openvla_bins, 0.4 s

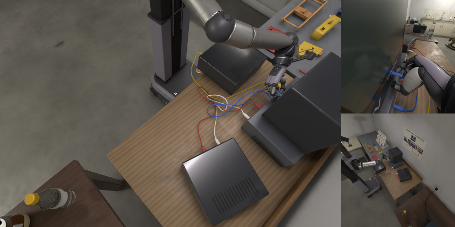R 426 -68 745, 40 81 42, -83 52 -21, 1, tips 11 28 90, 15 47 93, 6 38 53, -8 36 47. Base. Camera 1560, -2 -40 -92

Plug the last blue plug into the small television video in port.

128 128 128 128 128 128 0 129 127 128 128 128 128 128 128 127 128 128 128 128 128 128
